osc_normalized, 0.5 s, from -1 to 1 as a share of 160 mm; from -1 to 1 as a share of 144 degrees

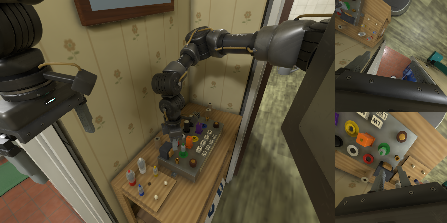R 449 -266 151, 1 0 -100, -47 88 0, 34. L 558 61 454, 0 0 -100, 0 100 0, 110. Base. Camera 308 203 671, 26 -78 -58, -96 -28 -6

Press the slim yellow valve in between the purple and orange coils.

[0.363, 0.408, -0.221, -0.002, 0.001, 0.000, 0.38, 0.000, 0.000, 0.000, 0.000, 0.000, 0.000, -1.00, 0.000, 0.000, 0.000]
